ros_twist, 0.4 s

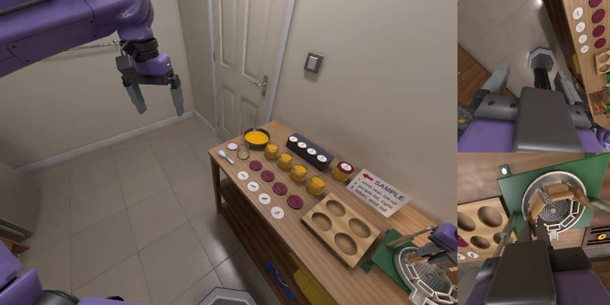R 327 -576 136, 1 0 -100, -76 -65 -1, 16. L 494 228 482, 0 0 -100, 0 -100 0, 94. Base. Camera 131 9 707, 70 8 -71, 11 -99 0

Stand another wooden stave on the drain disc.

right_twist: {linear: {x: -0.027, y: -0.003, z: 0.108}, angular: {x: 0.00, y: 0.00, z: -0.09}}
right_gripper: {position: 0.022}
left_twist: {linear: {x: 0.000, y: 0.000, z: 0.000}, angular: {x: 0.00, y: 0.00, z: 0.00}}
left_gripper: {position: 0.094}
cmd_vel: {linear: {x: 0.000, y: 0.000}, angular: {z: 0.000}}
